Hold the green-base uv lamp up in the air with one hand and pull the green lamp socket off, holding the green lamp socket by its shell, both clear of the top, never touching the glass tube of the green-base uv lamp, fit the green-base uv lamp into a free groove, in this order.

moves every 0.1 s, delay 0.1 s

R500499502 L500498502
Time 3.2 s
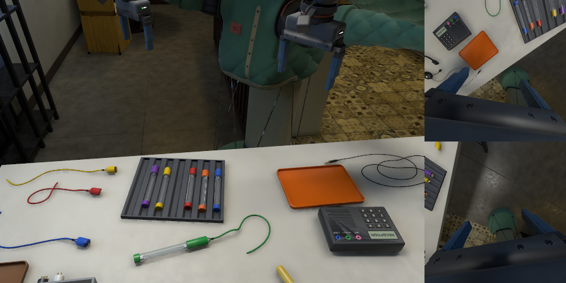C538 R444588487500600500429500570110e379552594 L552579410500600500429500570110e671559436

R501499497499501500500 L498500499
R502500490497501499500 L494503495499502501500e492500494
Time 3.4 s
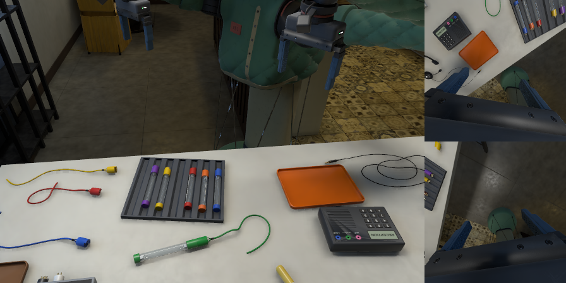C538 R444588486500600500429500571110e379552593 L552580410500600500429500570110e671559436

R503502478494503498500 L486509486499503502500e487498491
R505504465492505497500 L477516478499505502500
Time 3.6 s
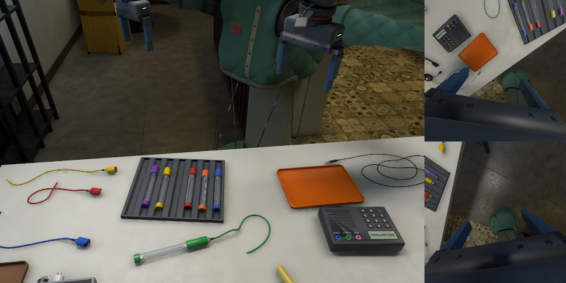C538 R445589484501600498430502571110e379552592 L551581408499600500430500572110e670560435

R507506454490506497500 L471520472498507503500
R508506448488506496460 L468522468497507504460
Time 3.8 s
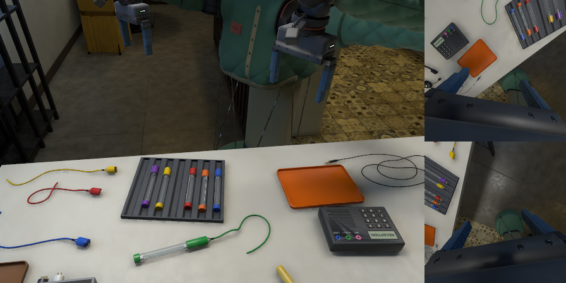C538 R446590472503599490434510574110e381555586 L544586401497600499434499575110e665557432

R508505447487507496460e508513470 L468522468497507504460e472485487
R508504447486507496460e509512470 L468522468497507504460e470484487
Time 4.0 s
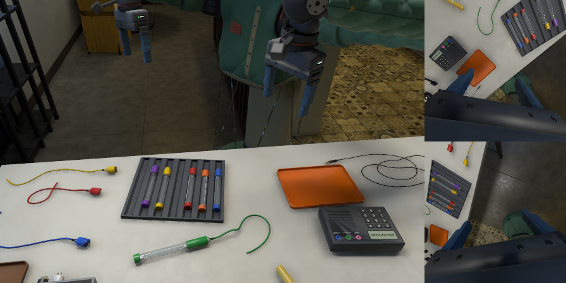C538 R448592461506598481438518576104e382557580 L537592394495600498438498578070e660555430

R508505447486507496460e509514470 L467522468497508504470e469485487
R508505447486507496460 L467523468497508504500e466489485
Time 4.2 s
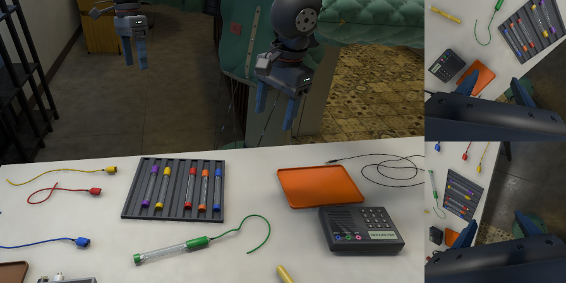C538 R449593452507596474441525577071e383558577 L532595389493600497441498581062e658553429

R507505447487507496500 L467523467497507504500e465491485
R507504447487507496500 L467522467497507504500e464493485
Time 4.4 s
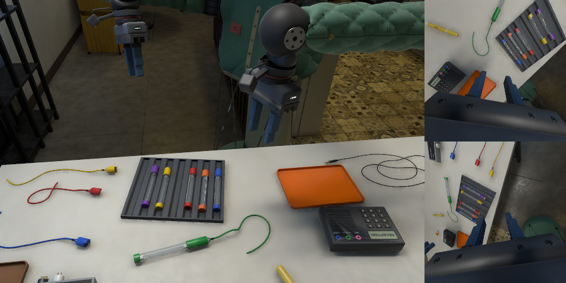C538 R450594441508593465446534577042e385560571 L525600382490599496446498584040e652551426

R507504447486507496500 L467522468497507504500e463495485
R507503448486507496500 L468521469497507504500e462498485
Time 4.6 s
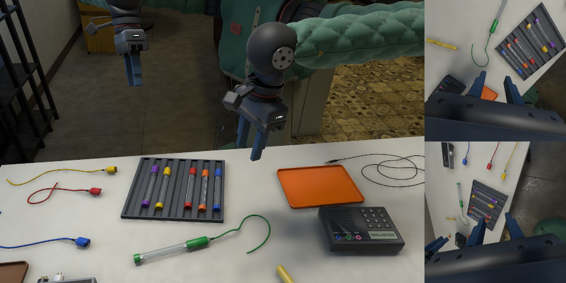C538 R452596429509590457451542577042e387563565 L518606374488599495450498587040e645549424

R507504448486507496500 L468524468497508504500e459501484
R508503447487507496500 L467529467497508504500e458505484
